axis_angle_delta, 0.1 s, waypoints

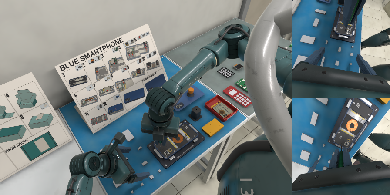R 376 -91 895, 0 0 -100, -89 -46 0, 12. L 403 9 867, -16 -62 -76, -97 26 0, 100. Base. Camera 151 191 1525, 46 -48 -75, -77 -64 -7

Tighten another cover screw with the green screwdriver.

right position: -0.9 0.6 0.0; rotation: 0.00 0.00 1.00 16.5; gripper: 0.0
left position: 0.0 0.0 0.0; rotation: 0.22 0.98 0.02 0.1
base: 0.0 0.0 0.0
